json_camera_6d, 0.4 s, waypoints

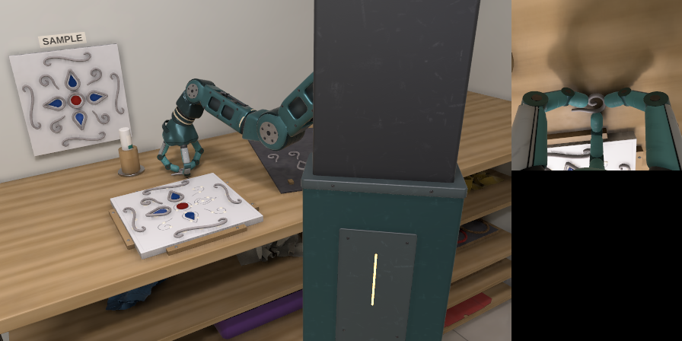R -201 5 1316, 4 91 41, 98 4 -19, 27, tips 0 -23 136, 19 11 136, -18 10 137. Base. Camera 538, -4 -91 -41
{"arm": {"position": [-0.201, 0.005, 1.316], "rotation": [0.194, -0.407, 0.893, 0.980, 0.042, -0.194], "gripper": 0.027, "thumb": [0.000, -0.023, 0.136], "index": [0.019, 0.011, 0.136], "middle": [-0.018, 0.010, 0.137]}, "base": [0.000, 0.000, 0.000]}

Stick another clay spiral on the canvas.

{"arm": {"position": [-0.186, -0.011, 1.268], "rotation": [0.043, -0.409, 0.912, 0.998, -0.020, -0.055], "gripper": 0.011, "thumb": [0.000, -0.021, 0.135], "index": [0.015, 0.008, 0.134], "middle": [-0.015, 0.008, 0.135]}, "base": [0.000, 0.000, 0.000]}
